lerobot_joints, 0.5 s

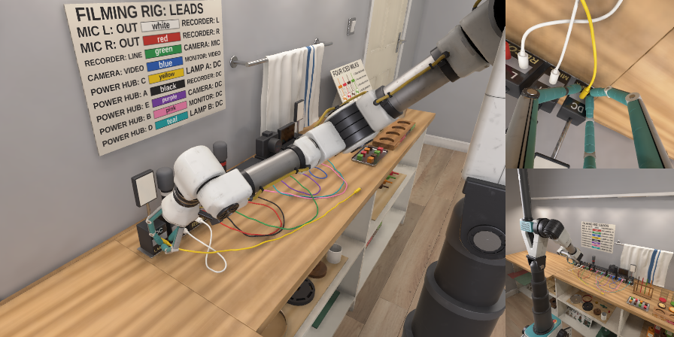R joints 45 0 -83 75 14 -77 -10, 618 148 48, 51 -1 -86, 1 100 0, 13, tips 0 -24 200, 6 4 200, -6 4 199. Torso joints 465. Base. Camera 48 555 600, 52 -72 -46, -81 -59 0
{"j1.pos": 45.0, "j2.pos": 0.0, "j3.pos": -83.2, "j4.pos": 75.0, "j5.pos": 13.9, "j6.pos": -77.4, "j7.pos": -9.9, "grip.pos": 7, "thumb_x.pos": 0.0, "thumb_y.pos": -24.1, "thumb_z.pos": 199.5, "index_x.pos": 6.3, "index_y.pos": 3.7, "index_z.pos": 199.9, "middle_x.pos": -6.1, "middle_y.pos": 3.6, "middle_z.pos": 199.2, "t1.pos": 465.4, "forward.pos": 0.0, "left.pos": 0.0, "turn_left.pos": 0.0}

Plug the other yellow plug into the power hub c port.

{"j1.pos": 43.8, "j2.pos": 2.5, "j3.pos": -80.9, "j4.pos": 87.2, "j5.pos": 14.3, "j6.pos": -90.8, "j7.pos": -4.0, "grip.pos": 7, "thumb_x.pos": 0.0, "thumb_y.pos": -24.6, "thumb_z.pos": 198.9, "index_x.pos": 6.5, "index_y.pos": 3.2, "index_z.pos": 199.8, "middle_x.pos": -5.2, "middle_y.pos": 3.0, "middle_z.pos": 199.9, "t1.pos": 464.7, "forward.pos": -0.1, "left.pos": 0.1, "turn_left.pos": 0.0}
